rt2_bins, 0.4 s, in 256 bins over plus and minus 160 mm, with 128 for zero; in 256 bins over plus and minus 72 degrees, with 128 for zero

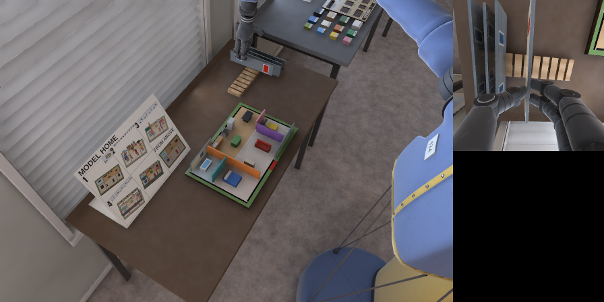R 791 -742 125, 2 7 -100, 24 97 7, 0, tips 0 -12 176, 15 10 178, -15 10 177. Base. Camera 526 592 1285, 14 -55 -82, -97 -26 1

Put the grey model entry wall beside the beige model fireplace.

0 104 202 157 128 128 151 255 128 128 128 128 128 128 128 128 128 128 128 128
